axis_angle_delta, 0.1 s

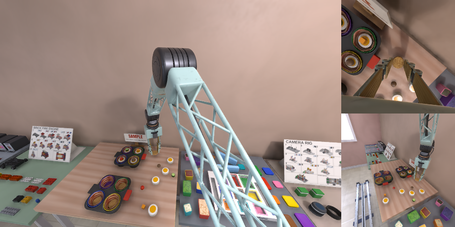R 771 436 905, 1 0 -100, 50 -86 0, 45. Base. Camera 71 221 1597, 89 11 -44, 12 -99 0

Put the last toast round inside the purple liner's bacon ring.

position: -3.1 2.6 2.0; rotation: -0.46 0.87 0.18 0.3; gripper: 4.5
base: 0.0 0.0 0.0
